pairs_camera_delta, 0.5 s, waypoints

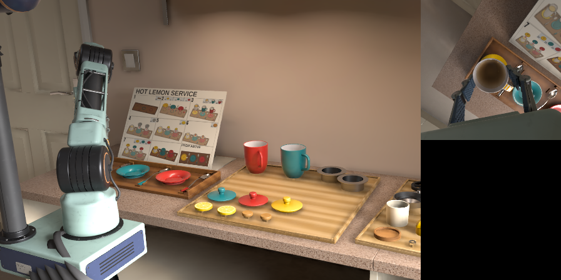R -424 -15 1926, -1 90 44, 94 -14 31, 82. Base. Camera 1411, -6 -96 -27

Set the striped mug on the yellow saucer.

position x=+3 y=+28 z=+10 rotation rx=-0.1 ry=-0.9 rz=-0.3 grip=-6 | base forward=+0 left=+0 turn_left=+0.0
